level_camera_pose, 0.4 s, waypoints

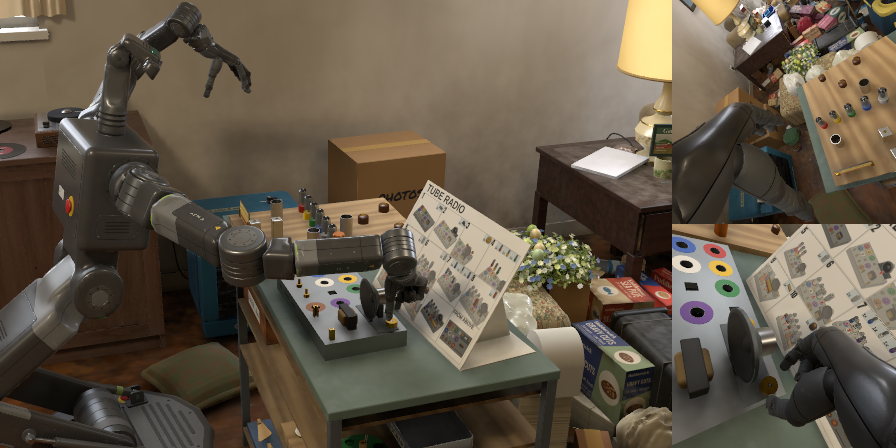R 132 916 1682, -13 99 6, 42 0 91, 21, tips 15 22 124, 15 72 125, 6 43 74, -10 40 66, -21 39 60. L -290 602 2330, 0 100 0, -88 0 -47, 96, tips 15 12 123, 21 -106 124, 4 -106 125, -13 -107 122, -28 -104 102. Base. Camera 1006, 0 39 92, 100 -1 0
R533729671487599506542500591021t500500500i500500500m500500500r500500500l500500500 L428650832500600500412500453096t500500500i500500500m500500500r500500500l500500500 B500500500

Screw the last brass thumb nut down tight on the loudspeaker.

R533729671487599506542500591074t500470500i507530500m498538549
